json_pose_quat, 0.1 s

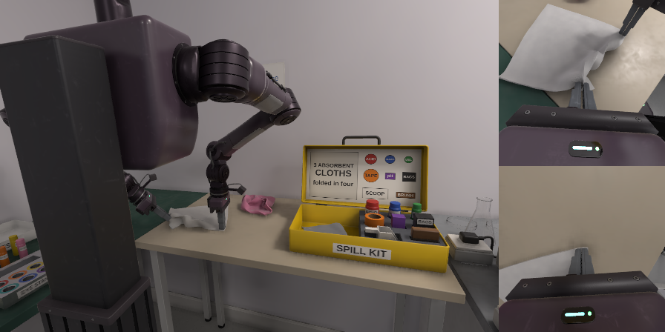R 401 -51 16, 0 0 -100, -100 -9 0, 1. L 384 170 44, 38 -55 -74, -82 -57 0, 3. Base. Camera -461 -422 450, 94 27 -22, 27 -96 -5
{"right": {"position": [0.401, -0.051, 0.016], "rotation": [0.003, -0.739, 0.674, 0.000], "gripper": 0.001}, "left": {"position": [0.384, 0.170, 0.044], "rotation": [0.164, 0.828, -0.431, 0.317], "gripper": 0.003}, "base": [0.000, 0.000, 0.000]}

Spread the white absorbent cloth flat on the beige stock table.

{"right": {"position": [0.400, -0.054, 0.014], "rotation": [0.001, -0.738, 0.675, 0.000], "gripper": 0.005}, "left": {"rotation": [0.165, 0.828, -0.432, 0.318], "gripper": 0.002}}
